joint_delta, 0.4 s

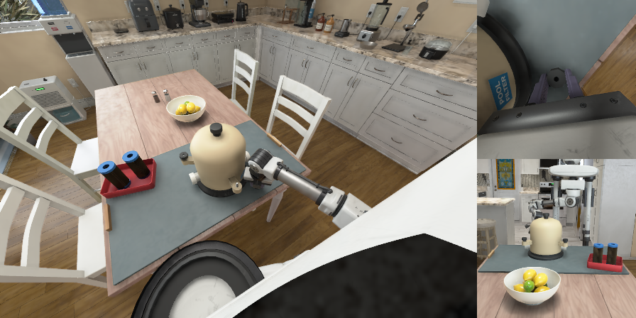R joints 108 83 -102 128 66 -80 -119, 543 -284 34, 16 -14 -98, -63 -78 1, 33. Torso joints 623. Base. Head -27 49. Camera 239 -35 651, 58 -30 -75, -45 -89 0

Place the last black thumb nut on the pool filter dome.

R508549595526603467440495 B500500500 E500500
